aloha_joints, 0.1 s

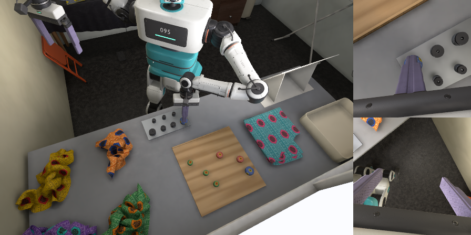R joints -12 131 32 96 -48 98 -155, 385 -356 424, 0 0 -100, 0 -100 0, 128. L joints 74 46 -104 137 -129 88 118, 323 180 56, 22 9 -97, 38 -92 0, 0. Torso joints 382. Base. Camera 858 283 954, -50 -14 -85, -34 94 5
[1.294, 0.808, -1.808, 2.393, -2.245, 1.538, 2.057, 0.00, -0.217, 2.282, 0.557, 1.679, -0.846, 1.710, -2.698, 1.00, 0.382, 0.000, 0.000, 0.000]

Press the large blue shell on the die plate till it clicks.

[1.283, 0.806, -1.815, 2.385, -2.261, 1.531, 2.056, 0.00, -0.217, 2.283, 0.557, 1.678, -0.846, 1.710, -2.698, 1.00, 0.382, 0.000, 0.000, 0.000]
